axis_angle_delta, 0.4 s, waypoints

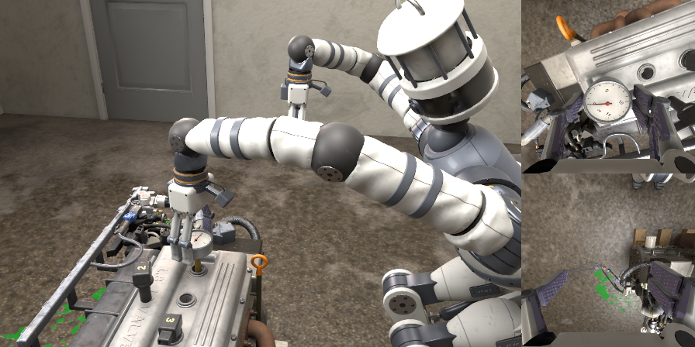R 440 -301 712, 0 0 -100, 0 100 0, 120. L 613 135 638, 0 0 -100, 32 95 0, 79. Camera 397 816 1167, 11 -88 -46, -99 -13 1

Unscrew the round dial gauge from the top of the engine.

right position: 0.0 0.1 0.0
left position: 0.0 0.0 0.0; rotation: 0.00 0.00 -1.00 54.1
